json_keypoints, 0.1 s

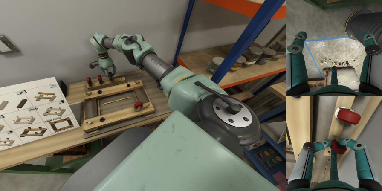R 673 -265 91, 0 0 -100, 79 -61 0, 23, tips 0 -17 146, 19 11 146, -18 9 146. L 347 397 281, 0 0 -100, 0 -100 0, 142, tips 0 82 147, 71 -41 147, -71 -41 147. Base. Head -42 52. Camera 82 -49 604, 45 -42 -79, -68 -74 0
{"right": {"points": [673.5, -265.1, 211.4, 656.2, -251.9, 91.4, 690.5, -278.4, 91.4], "thumb": [0.0, -17.1, 145.6], "index": [19.2, 10.5, 146.4], "middle": [-18.1, 8.8, 146.3]}, "left": {"points": [347.6, 396.8, 400.9, 347.3, 315.5, 281.1, 347.3, 477.6, 280.8], "thumb": [0.0, 82.0, 146.6], "index": [71.1, -41.1, 146.5], "middle": [-71.1, -41.0, 146.5]}, "base": [0.0, 0.0, 0.000], "head": [-0.741, 0.908]}

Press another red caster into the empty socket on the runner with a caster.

{"right": {"points": [672.9, -265.2, 228.1, 661.4, -256.5, 108.1, 684.1, -274.0, 108.1], "thumb": [0.0, -10.8, 143.0], "index": [6.2, 5.0, 141.2], "middle": [-5.1, 5.8, 140.3]}, "left": {"points": [347.2, 396.6, 401.0, 347.0, 315.5, 281.0, 347.0, 477.6, 280.9]}, "base": [0.1, 0.1, 0.000]}
